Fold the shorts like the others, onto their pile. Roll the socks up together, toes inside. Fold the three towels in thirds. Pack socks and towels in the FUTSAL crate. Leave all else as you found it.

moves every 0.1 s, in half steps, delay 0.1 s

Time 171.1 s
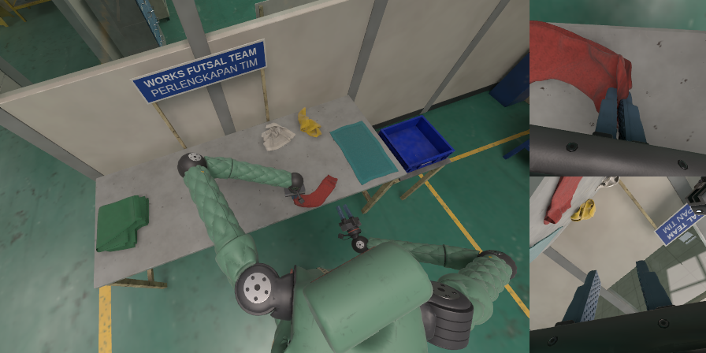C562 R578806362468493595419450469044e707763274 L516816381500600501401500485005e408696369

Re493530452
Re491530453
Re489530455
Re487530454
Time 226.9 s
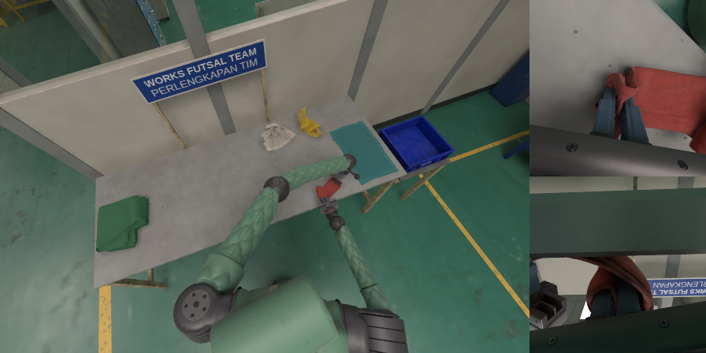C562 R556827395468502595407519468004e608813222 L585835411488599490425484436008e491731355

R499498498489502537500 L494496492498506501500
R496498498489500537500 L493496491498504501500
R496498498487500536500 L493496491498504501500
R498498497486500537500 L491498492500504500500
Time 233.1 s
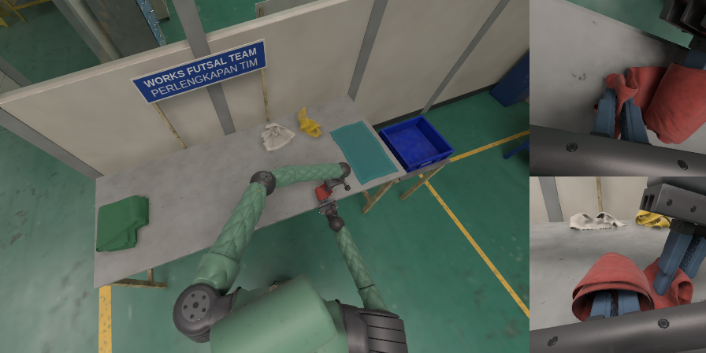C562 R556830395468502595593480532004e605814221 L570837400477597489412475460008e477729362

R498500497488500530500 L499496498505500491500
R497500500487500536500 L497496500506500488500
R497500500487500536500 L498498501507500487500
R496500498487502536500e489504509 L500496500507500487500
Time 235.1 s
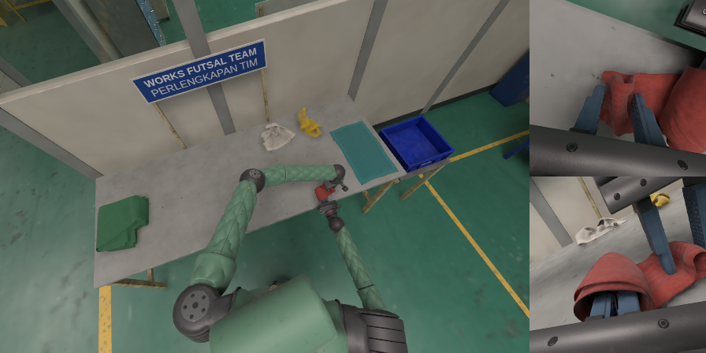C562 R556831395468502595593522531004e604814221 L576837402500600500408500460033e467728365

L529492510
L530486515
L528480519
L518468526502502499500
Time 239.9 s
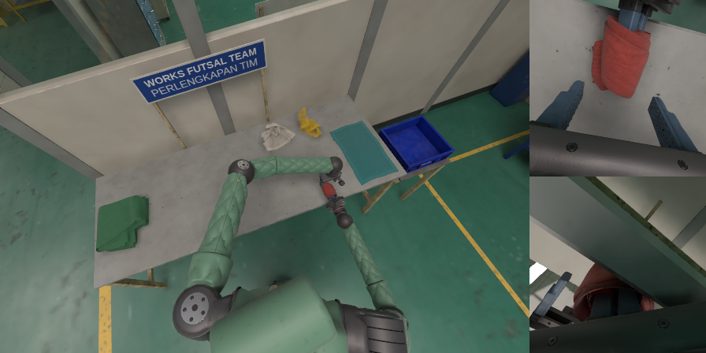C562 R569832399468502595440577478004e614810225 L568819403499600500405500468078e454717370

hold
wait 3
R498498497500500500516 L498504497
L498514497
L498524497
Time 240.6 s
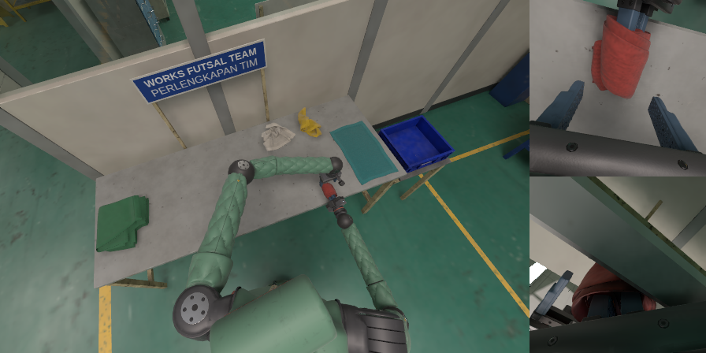C562 R569831399468501595440577479013e614810225 L568821403499600500405500468078e455718370

L498530497e518522491
L498534497499502498500
L498532497
L498532497
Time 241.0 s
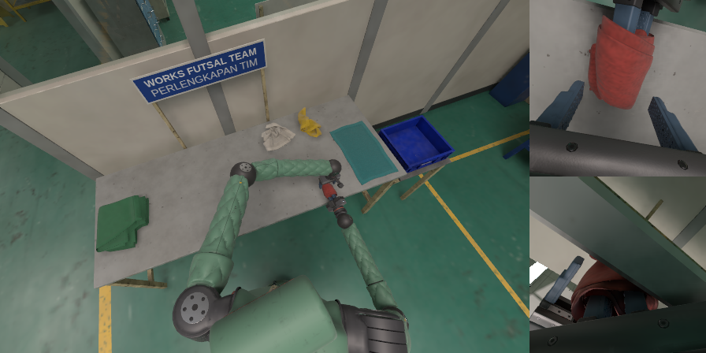C562 R569831399468501595440577479013e614810225 L567828403500600499405500469078e456722369

L498530497502500499500
L499526496
L498518497
hold
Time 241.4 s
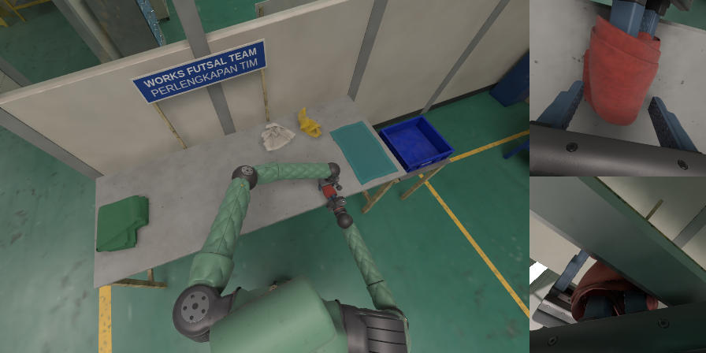C562 R569831399468501595440577479013e614810225 L567834403500600500405500469078e457726368

hold
hold
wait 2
R497500500499500498497 L499498498500500500460
L499498498500500500460
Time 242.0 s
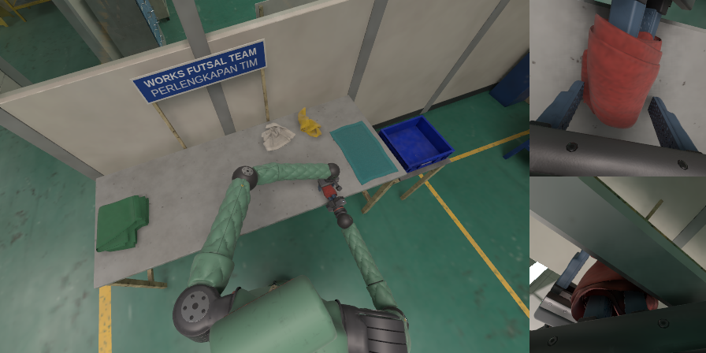C562 R569831399468501595440577479013e615810225 L567834403500600500405500469078e457726367

L498496497500500500460
R498498497500500500504 L498496497500500500460
L496496498500500500490
L498496497500500500490
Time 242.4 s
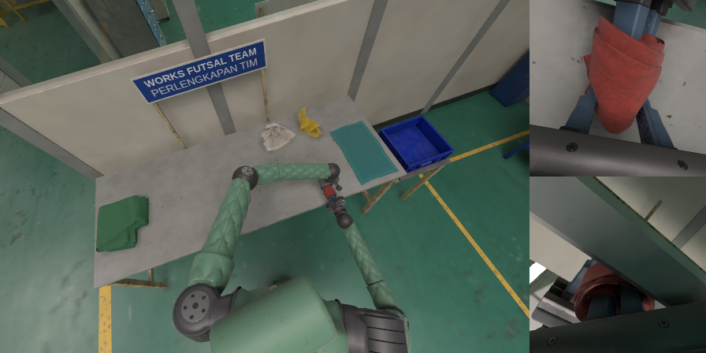C562 R569832399468502595440577478007e615810225 L567835403500600500405500469041e457726367

L498496497500500500490
L499496493499500498490
L498498494499500498490
hold
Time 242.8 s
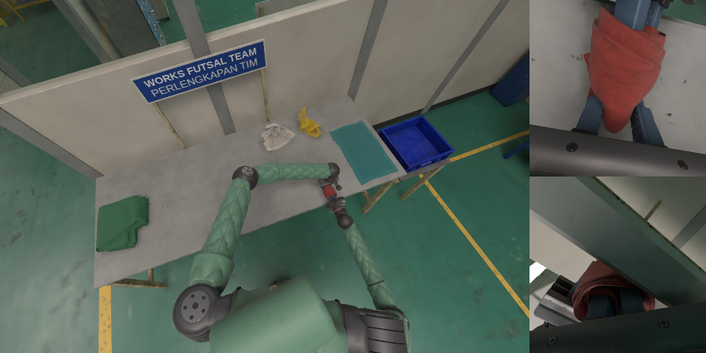C562 R569831399468502595440577478009e615810225 L567834403500600500405500468028e457726367

hold
hold
L501496492500502500496
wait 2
L499498493499500498500
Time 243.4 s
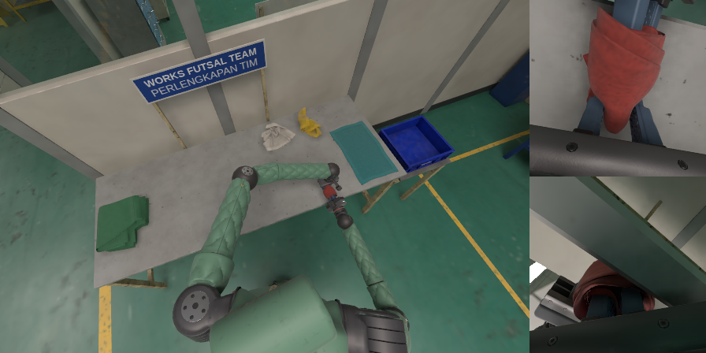C562 R569831399468502595440577478009e615810225 L567834403500600501405500469028e457726367

hold
hold
hold
R498498504500500500497 L502496493499500498506
hold
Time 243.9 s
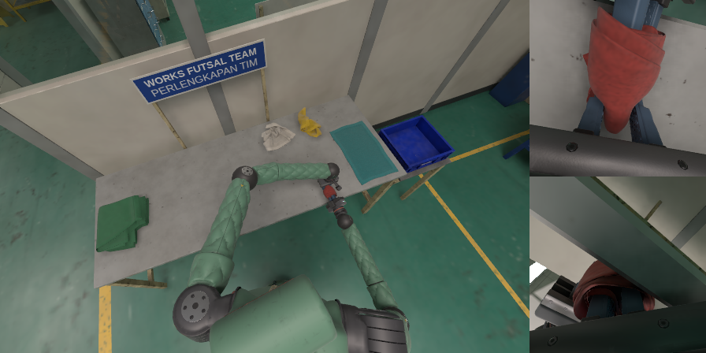C562 R569831399468502595440577478009e615810225 L567834404500600500405500468028e457726367

R497498502
L499496493500502500506
R497498502500500500504 L499496493500502500506
L501496492499500498506
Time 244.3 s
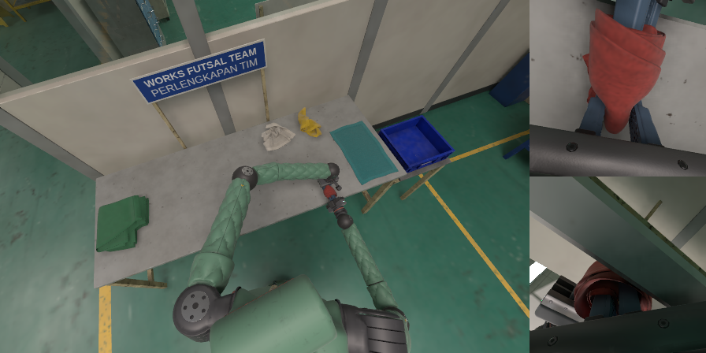C562 R569832399468501595440577478005e615810225 L567835404500600501405500469025e457726367

L501496492499500498506
R497496500 L501496494
R499496498 L499496496499500498506
R499498496
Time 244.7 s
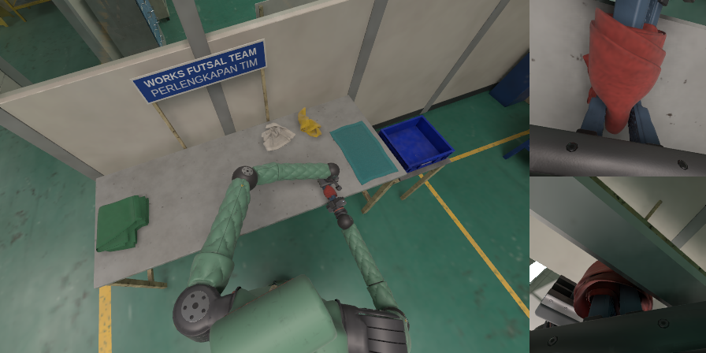C562 R569832398467501595441577478006e615810224 L567834403500600500405500469023e457726367

R499498496 L499496498500500500506
R499496493 L497496500500500500506
R499496493 L498496501500500500506e515504496
R499498493 L497496502500500500506e515504496
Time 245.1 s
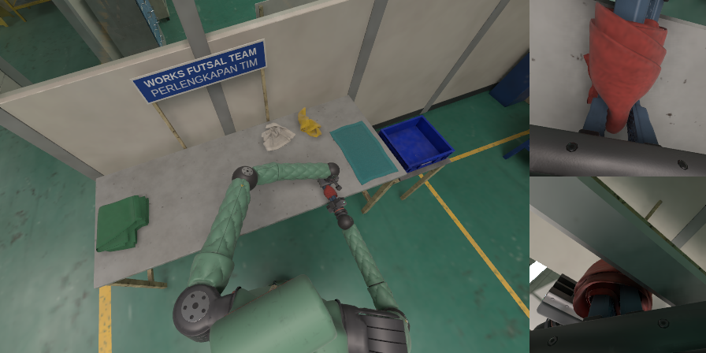C562 R569831398468501595441577478006e615810224 L567835404500600500405500468020e457726368

R501498492 L497496502500500500506e515506496
R500498490 L496498501500500500506
R501498492 L496498501502500499506
R501496492 L497496502502500499506
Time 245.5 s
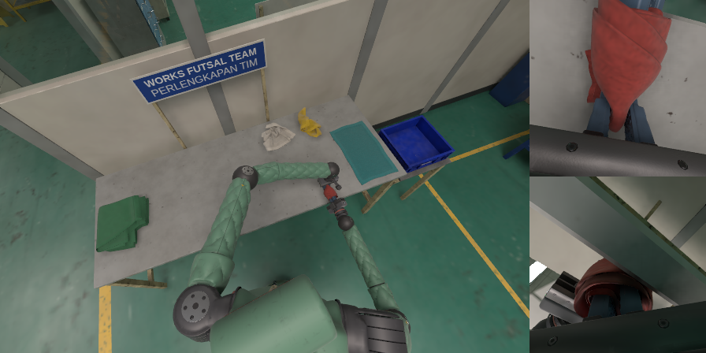C562 R570832396468502595440577478007e615810222 L567835404500600500405500468015e457726368

L497496502500500500506
L497496500500500500506
L499498498500500500506
L497498500500500500506
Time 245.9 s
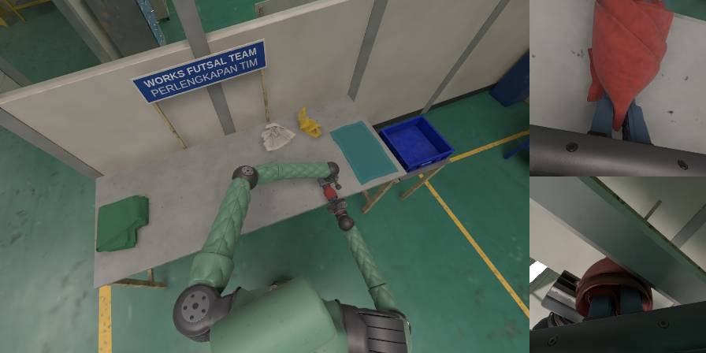C562 R570831396468502595440577478007e616810222 L567834405500600500405500468011e457726368

L496496498502500499506
R499496496 L496496498
L497498500500500500506
L499498498
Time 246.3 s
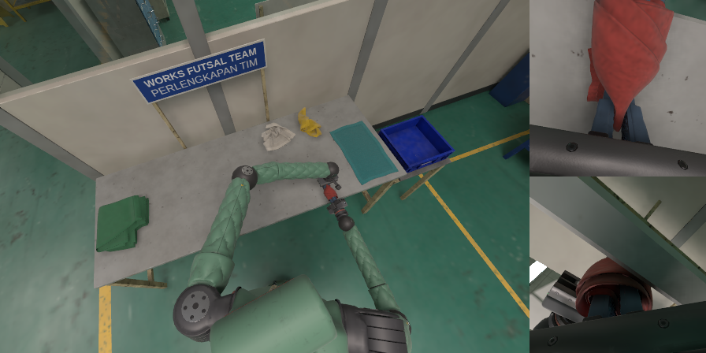C562 R570831396467502595440577478007e616809222 L567835405501600500405500468010e457726368

hold
hold
hold
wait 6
R499496498504500486519
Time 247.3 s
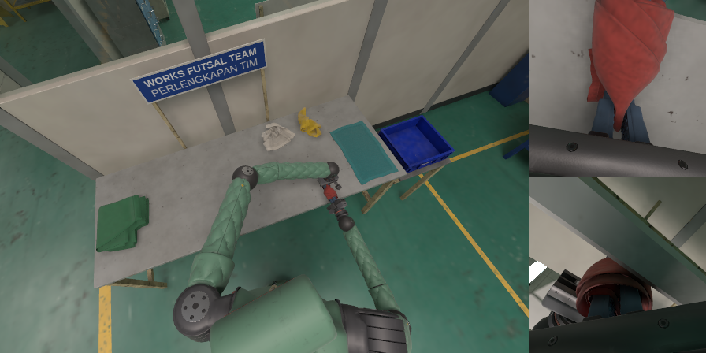C562 R570831396467502595440577478007e616809222 L567835405500600500405500468010e457726368

R497494500509500473500
R497494500512500467500
R497496500511500466500
R498496501511500466500 L497498500502500499506
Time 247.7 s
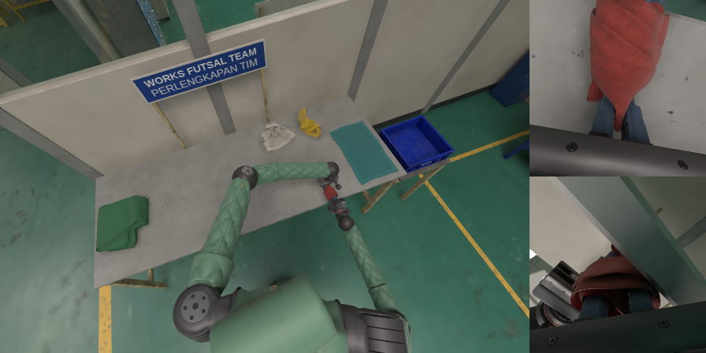C562 R570831396468502595459590484020e615810222 L567834405500600500405500468010e457726368

R498496501513500464500
R498496501512500467500
R497494500512500467500
R497494500512500467500
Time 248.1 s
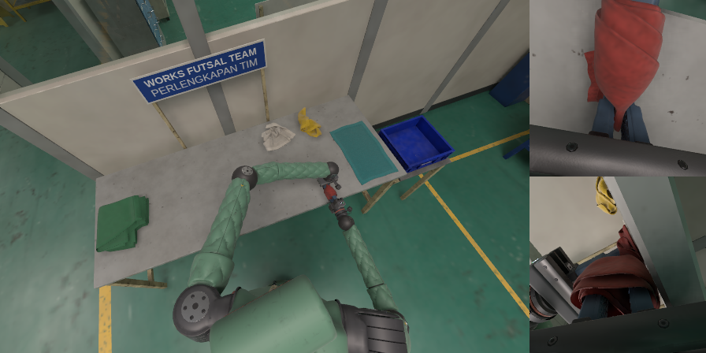C562 R570830396468502595483598492021e614811222 L567834405501600500405501468009e457726368

R498494501512500467500
R500494500508500478500
hold
hold
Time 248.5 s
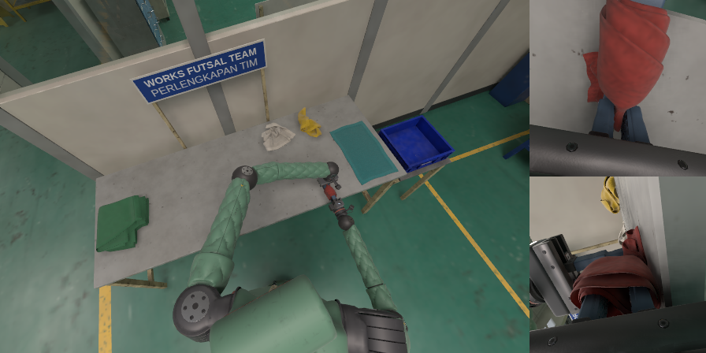C562 R570830397468502595498600498022e613811222 L567834405501600500405501468009e457726368

R497496500
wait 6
R497494500
hold
hold
hold
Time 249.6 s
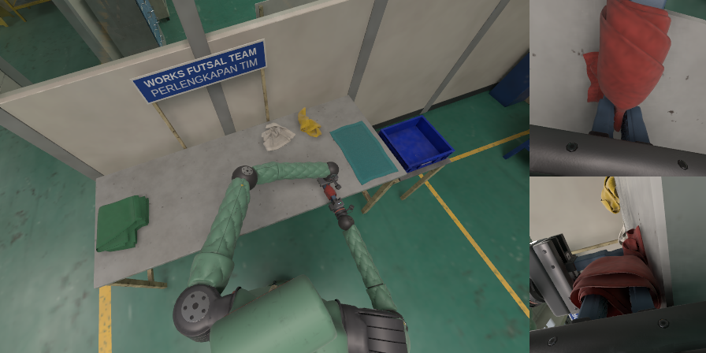C562 R570830397468502595498600498022e613811222 L567834405501600500405501468009e457726368

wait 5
R499498498500500500490
R499500498500500500490
R497500500500500500490
R497500500500500500496
hold
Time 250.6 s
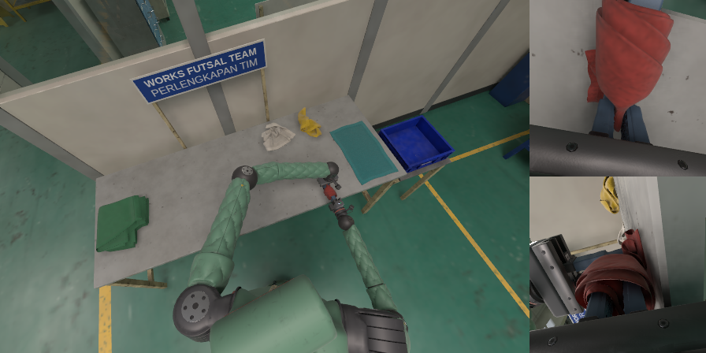C562 R570830397468502595498600497008e613811222 L567835405501600500405501468009e457726368

R499498498502500499497
hold
R497496500500500500504
R497496500
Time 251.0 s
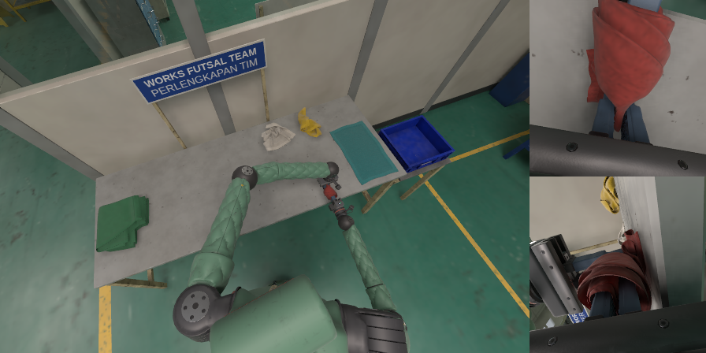C562 R570830397468502595498600498008e612811222 L567835405501600500405501468009e457726368

hold
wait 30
R499496496
R501498492
R501498489
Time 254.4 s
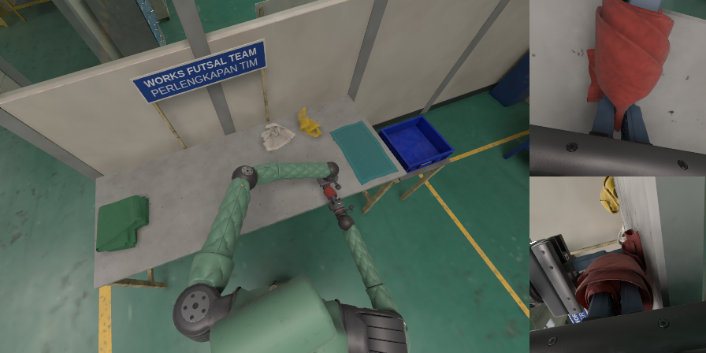C562 R570830396468502595498600498008e613811221 L567835405501600500405501468009e457726368

R501496489 L498496497500500500506
R501496489
R503498488
R503498488
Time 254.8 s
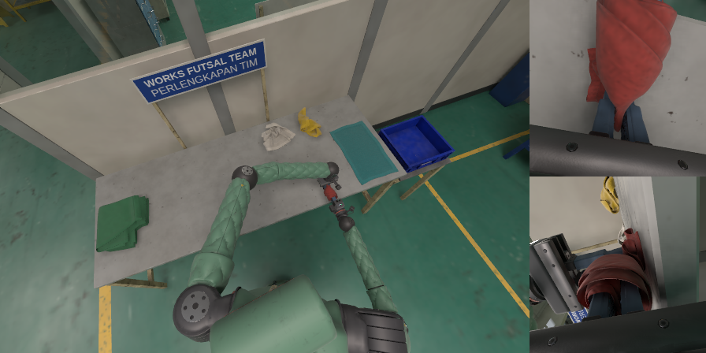C562 R571830395468502595498600498008e613811219 L567834404501600500405501468009e457726368

R501498489
hold
L497498500
R498496497
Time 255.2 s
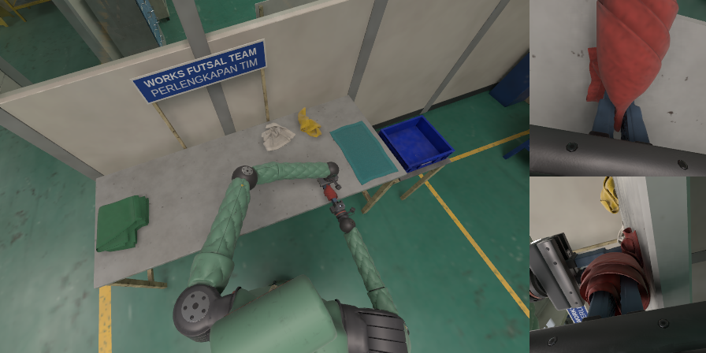C562 R571831393468502595498600498008e613811218 L567834405501600500405501468009e457726368

hold
hold
L499496498500500500527
hold
hold
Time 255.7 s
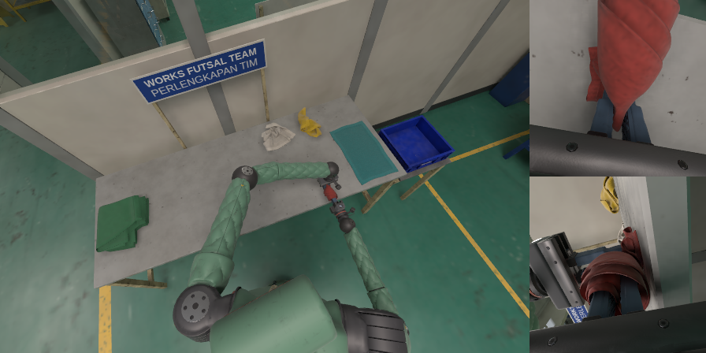C562 R571831393468502595498600498008e613811218 L567834405501600500405501468032e457726368

hold
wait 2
L496494498
L496482498
L499468498501500502500
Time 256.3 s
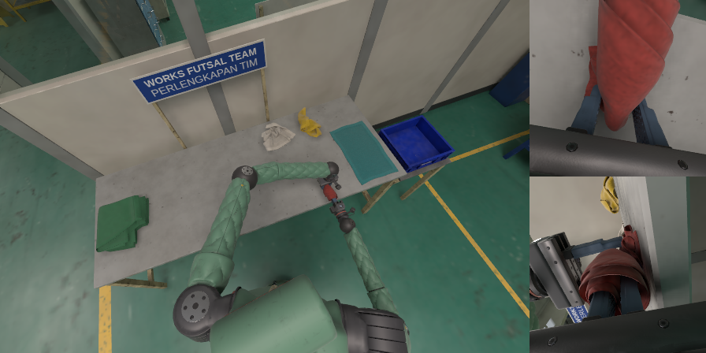C562 R571831393468502595498600498008e613811218 L566833405501600500405501468036e456725368

L499450498
L499436496e503470507
L502434486497500500500e501470507
L509438473494500499500e504478505
